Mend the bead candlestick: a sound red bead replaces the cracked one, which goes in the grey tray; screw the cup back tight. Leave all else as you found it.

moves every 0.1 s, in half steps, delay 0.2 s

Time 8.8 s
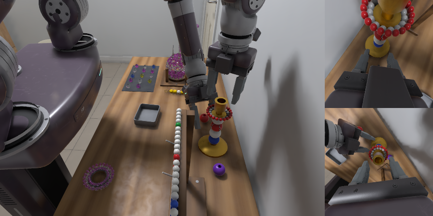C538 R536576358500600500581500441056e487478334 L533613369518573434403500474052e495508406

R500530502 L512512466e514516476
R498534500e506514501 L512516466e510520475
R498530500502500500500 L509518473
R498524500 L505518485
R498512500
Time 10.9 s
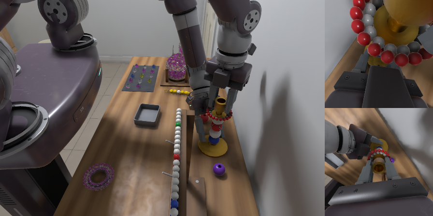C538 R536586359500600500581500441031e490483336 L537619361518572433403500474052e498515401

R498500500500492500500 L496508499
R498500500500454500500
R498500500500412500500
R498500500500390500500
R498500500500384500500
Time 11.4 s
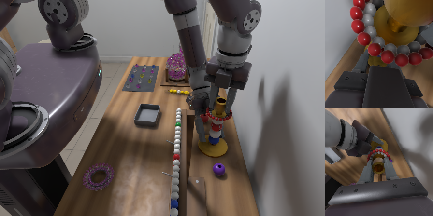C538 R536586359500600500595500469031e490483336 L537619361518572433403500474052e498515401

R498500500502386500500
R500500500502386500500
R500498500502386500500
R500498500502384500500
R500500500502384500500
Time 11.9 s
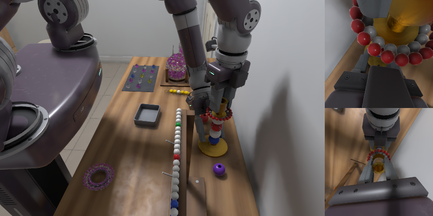C538 R536586359500600500576500565031e490483336 L537619361518572433403500474052e498515401

R500500500502386500500
R500500500502386500500
R500498500502384500500
R500500500502386500500
R500500500502384500500
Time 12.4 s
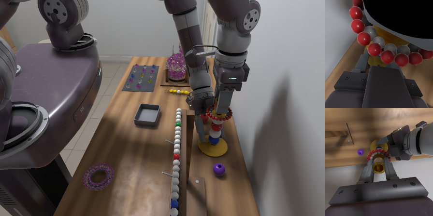C538 R536586359500600500482500598031e490483336 L537619361518572433403500474052e498515401

R500500500502384500500
R500498500502386500500 L496510499
R500498500502386500500
R500498500502386500500
R500498500502386502500
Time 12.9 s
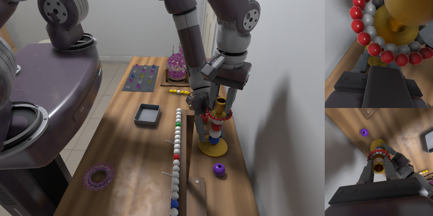C538 R536586359501600500406501535031e490483336 L537619361518572433403500474052e498515401

R498500500502384502500
R498500500502386500500
R498498500502392500500
R498500500502432502500
R498500500500472502500 L496508499
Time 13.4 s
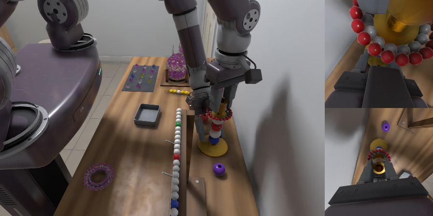C538 R536586359501600500421501439031e490483336 L537619361518572433403500474052e498515401

hold
hold
R498500500500498500512
R498500500500502500500
R498498500500542502500
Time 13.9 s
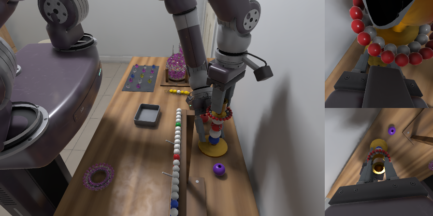C538 R536586359501600500429500429042e489483336 L537619361518572433403500474052e498515401

R500498500500586502500
R500498500500610500500
R498500500500614500500
R498498500500616500500
R498498500498616500500
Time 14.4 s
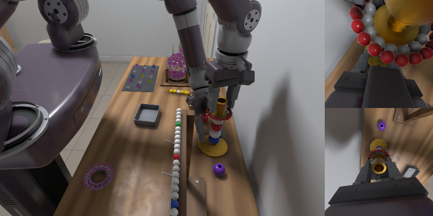C538 R536586359500600500400500492043e490483336 L537619361518572433403500474052e498515401

R500498500498614500500
R500500500500614500500
R498500500500616500500
R498498500500614500500
R498498500500614500500
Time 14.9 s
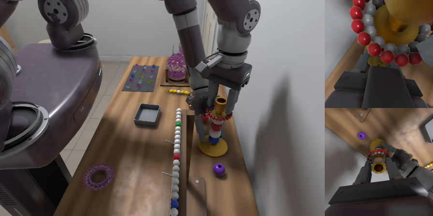C538 R536586359500600500442500582043e489483336 L537619361518572433403500474052e498515401

R500498498500616500500
R500498498500614500500
R498500500500614500500
R498500500500614500500
R498500500500616500500
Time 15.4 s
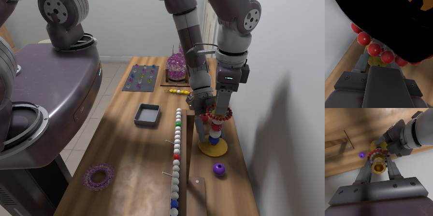C538 R536586359500600500540500592043e489483336 L537619361518572433403500474052e498515401

R500498500500616500500
R500498500500614500500
R498498500500614500500
R498500500498614500500
R498500500498614500500
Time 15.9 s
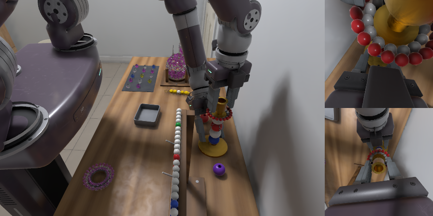C538 R536585359500600500599500512043e489483336 L537619361518572433403500474052e498515401

R498500500500608500478
R498498500500572500500
R498498500500524500500
R498498500500462500500
R498498500500414500500
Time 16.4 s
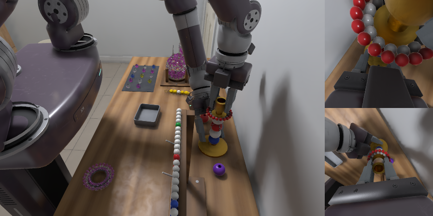C538 R536586359500600500582500443031e489483336 L537619361518572433403500474052e498515401

R498498500500390500500
R498498500500386500500
R498498500502386500500
R498498500502386500500
R498498500502386500500
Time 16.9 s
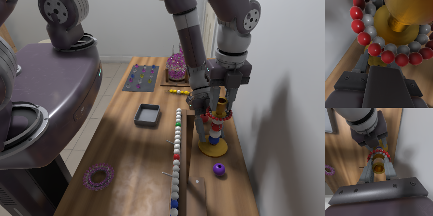C538 R536586359500600500595500530031e489483336 L537619361518572433403500474052e498515401

R500498500502384500500
R500498500502386500500
R500498500502384500500
R500498500502386500500
R500498500502386500500
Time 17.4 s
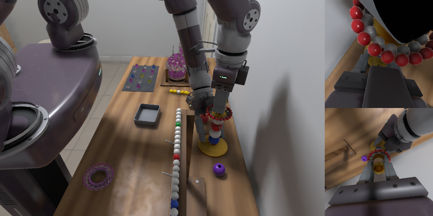C538 R536586359500600500523500597031e489484336 L537619361518572433403500474052e498515401

R500498500502384500500 L496510499
R500498500502386500500
R500498500502386500500
R500498500502386502500
R500498502502384502500
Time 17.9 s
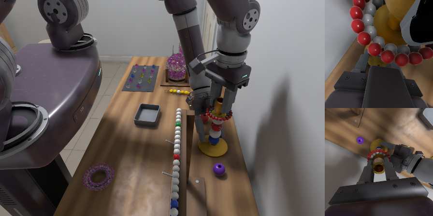C538 R536585359501600500428501570031e489484336 L537619361518572433403500474052e498515401

R500498502502384502500
R500498502502386502500
R498498502502386500500
R498498502502386500500
R498498502502392502500
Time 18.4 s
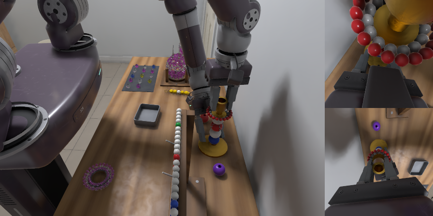C538 R536585359501600500403501474031e489484336 L537619361518572433403500474052e498515401

R498498502502432502500 L496508497
R498498502502472502500
hold
L496508499502500500500
R498498502500500500512
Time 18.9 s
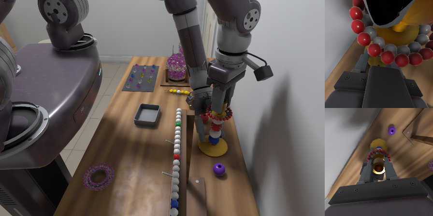C538 R536585359501600500429500429031e489484336 L537619361518572433403500474052e498515401

R498498502500498500500
R496500499500504502500
R498500498500542502500
R498500498500586500500
R498498500500610500500
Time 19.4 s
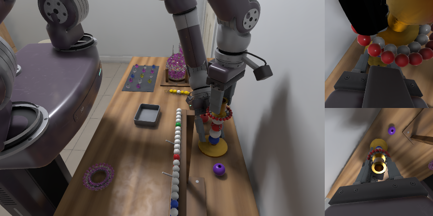C538 R536585359500600500422500437043e489484336 L537619361518572433403500474052e498515400

R498498500500614500500
R498498500500616500500
R498500500500614500500
R498500500500614500500
R500498500500616500500
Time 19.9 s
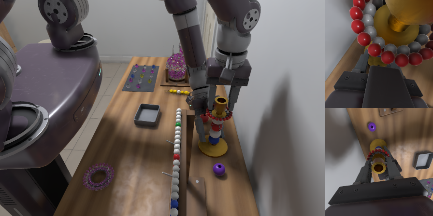C538 R536585359500600500405500532043e489483336 L537619361518572433403500474052e498515400

R500498500500614500500
R500498500500614500500
R498500498500616502500
R498500498500614502500
R498498500498616500500
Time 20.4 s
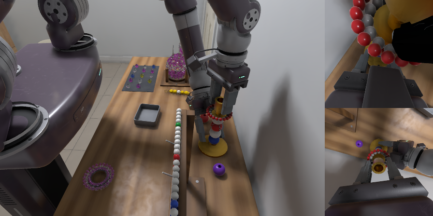C538 R536585359500600500480500598043e489484336 L537619361518572433403500474052e498515400

R498498500498616500500
R498498500500614500500
R500500500500614500500
R500498500500614500500
R500498500500614500500
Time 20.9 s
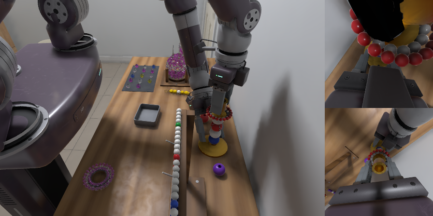C538 R536585359500600500574500567043e489484336 L537619361518572433403500474052e498515400

R498498500498614500500
R498500500498614500500
R500500500498614500500
R500498500500606500479
R498498500500570498500
